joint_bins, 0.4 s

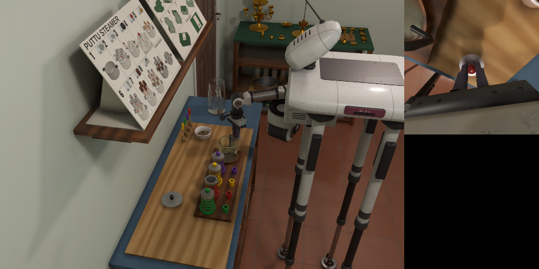R joints 115 90 -100 129 84 -82 -30, 475 -285 846, 0 0 -100, 70 -72 0, 18. Torso joints 647. Base. Camera 277 1387 2113, 18 -78 -60, -98 -21 -2

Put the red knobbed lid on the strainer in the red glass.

118 146 169 136 168 108 143 30 130 128 128 128
